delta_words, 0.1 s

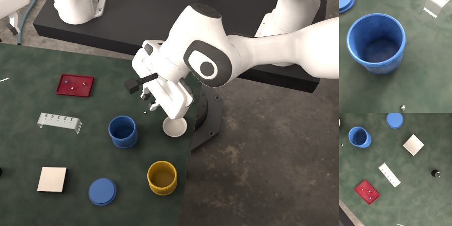R -338 468 400, 9 99 -14, -76 -2 -65, 80. L -75 766 443, -49 82 -30, -54 -1 84, 22. Camera 841, -3 88 47, 100 3 0

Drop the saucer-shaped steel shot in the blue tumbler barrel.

R right 0 tipaway 0 L left 15 down 26 tipnear 1 cw 1
